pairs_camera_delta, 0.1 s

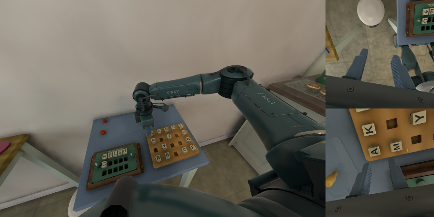R -73 102 528, 0 76 65, 30 62 -73, 32. L -411 86 229, -1 76 66, 100 3 -2, 44. Base. Camera 498, 0 -76 -65

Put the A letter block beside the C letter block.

R: position x=+13 y=+5 z=+19 rotation rx=+0.1 ry=+0.1 rz=-0.2 | L: position x=+0 y=+0 z=+0 | base forward=+0 left=+0 turn_left=+0.0
